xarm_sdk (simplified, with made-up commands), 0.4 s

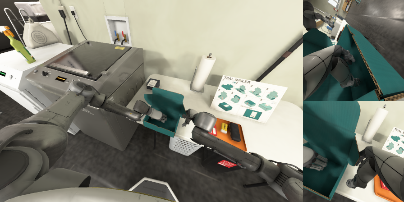R 552 -130 878, 7 27 -96, 98 -21 1, 60, tips 12 13 134, 24 90 136, 6 89 135, -11 89 131. L 603 46 761, 40 -13 -91, 17 98 -6, 59, tips 13 -14 134, 24 -90 135, 7 -88 135, -11 -89 131. Base. Head 11 46. Camera 132 14 1466, 68 13 -72, 19 -98 0
right.set_servo_cartesian([551.6, -130.4, 877.7, 179.2, -16.3, 78.3])
right.set_gripper_position(489)
right.move_thumb(12.4, 13.3, 134.2)
right.move_index(24.0, 89.8, 135.9)
right.move_middle(6.3, 88.5, 135.3)
right.move_ring(-11.1, 89.0, 131.5)
left.set_servo_cartesian([603.4, 46.1, 761.2, -176.2, 24.4, 171.5])
left.set_gripper_position(486)
left.move_thumb(12.5, -13.5, 133.8)
left.move_index(24.1, -89.8, 135.0)
left.move_middle(6.6, -88.2, 135.4)
left.move_ring(-11.1, -88.5, 131.2)
base.move(0.0, 0.0, 0.0)
head.move(11.0, 46.0)

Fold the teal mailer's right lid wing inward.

right.set_servo_cartesian([555.5, -91.7, 868.0, 162.8, -13.9, 83.5])
right.set_gripper_position(470)
right.move_thumb(12.2, 12.7, 133.8)
right.move_index(25.6, 85.0, 135.9)
right.move_ring(-11.2, 89.4, 131.5)
left.set_servo_cartesian([603.3, 48.5, 750.9, -176.6, 24.0, 171.9])
left.set_gripper_position(471)
left.move_thumb(12.5, -15.7, 134.0)
left.move_index(25.0, -88.9, 135.9)
left.move_middle(6.5, -87.9, 135.4)
left.move_ring(-11.1, -88.7, 131.2)
base.move(0.1, 0.1, 0.0)
